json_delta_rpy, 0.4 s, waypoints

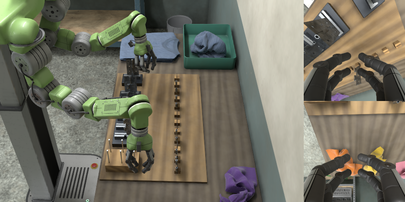R 508 -489 218, 0 -26 -97, 100 1 0, 13, tips 18 -15 146, 18 14 147, -18 15 147, -18 -14 147. L 500 142 192, 19 -17 -97, 63 77 -1, 14, tips 19 15 146, 18 -15 147, -18 -15 146, -18 15 147. Base. Camera 611 -1375 1369, -4 73 -68, 100 5 -2

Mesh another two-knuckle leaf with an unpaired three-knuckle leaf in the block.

{"right": {"position": {"x": -0.2, "y": -0.2, "z": 0.1}, "thumb": {"thumb_x": 0.0, "thumb_y": 0.7, "thumb_z": 0.0}, "index": {"index_x": 0.0, "index_y": -0.3, "index_z": 0.0}, "middle": {"middle_x": 0.0, "middle_y": -0.7, "middle_z": 0.1}, "ring": {"ring_x": 0.0, "ring_y": 0.2, "ring_z": 0.1}}, "left": {"position": {"x": 86.6, "y": 20.8, "z": -5.5}, "rotation": {"roll": 0.2, "pitch": -0.6, "yaw": -28.8}, "thumb": {"thumb_x": 0.0, "thumb_y": -0.5, "thumb_z": 0.7}, "index": {"index_x": 0.0, "index_y": 0.2, "index_z": 0.1}, "middle": {"middle_x": 0.0, "middle_y": -0.5, "middle_z": 0.3}, "ring": {"ring_x": 0.0, "ring_y": 0.0, "ring_z": 0.2}}, "base": {"forward": 0.0, "left": 0.1, "turn_left": 0.0}}
